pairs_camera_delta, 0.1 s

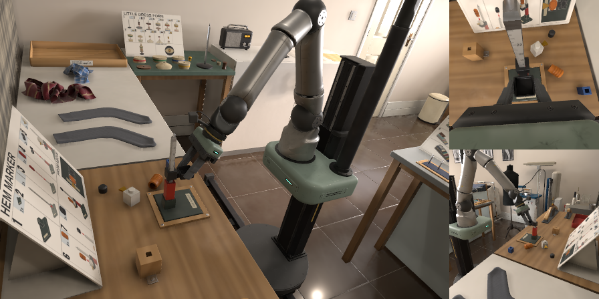R -113 60 910, -62 76 19, -43 -53 73, 41. Camera 1471, 16 -84 -51

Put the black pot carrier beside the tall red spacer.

position x=-1 y=+10 z=+5 grip=-10
